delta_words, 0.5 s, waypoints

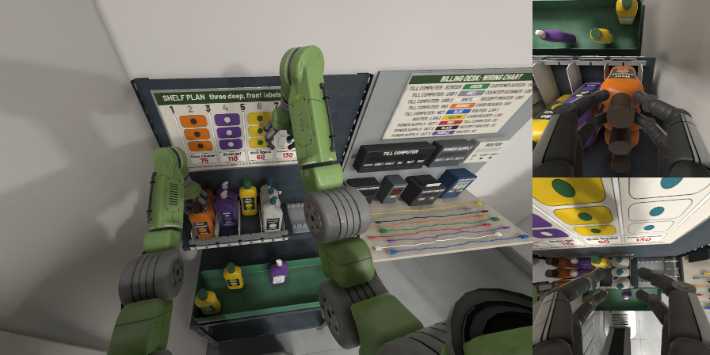R 50 303 536, -10 91 39, 99 6 11, 44, tips 18 -30 147, 18 30 146, -18 30 147, -18 -30 147. L -282 560 462, 2 99 11, -100 3 -9, 32, tips 19 24 146, 18 -24 147, -18 -24 147, -18 24 147. Base. Camera 1687, 0 65 76, 100 0 0

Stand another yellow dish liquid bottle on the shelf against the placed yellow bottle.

R right 65 down 70 tipnear 3 cw 1 tipright 3 close 7t500503500i500496500m500498500r500503500 L up 40 near 20 tipaway 0 open 5t500503499i500497499m500497499r500503499 B500501500
